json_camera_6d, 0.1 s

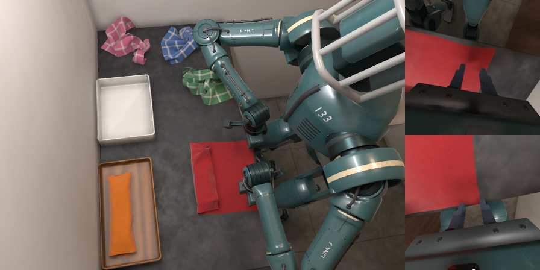R 171 23 1134, 3 40 92, -16 -90 40, 33. L 159 196 1041, 4 43 90, 14 89 -43, 33. Camera 1063, 6 -42 -91
{"right": {"position": [0.171, 0.023, 1.134], "rotation": [-0.986, 0.163, -0.037, -0.164, -0.902, 0.400], "gripper": 0.033}, "left": {"position": [0.159, 0.196, 1.041], "rotation": [0.989, -0.144, 0.023, 0.139, 0.891, -0.432], "gripper": 0.033}}

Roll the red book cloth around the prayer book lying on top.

{"right": {"position": [0.171, 0.022, 1.133], "rotation": [-0.986, 0.163, -0.038, -0.164, -0.902, 0.400], "gripper": 0.033}, "left": {"position": [0.180, 0.201, 1.043], "rotation": [0.985, -0.170, -0.019, 0.146, 0.896, -0.419], "gripper": 0.033}}
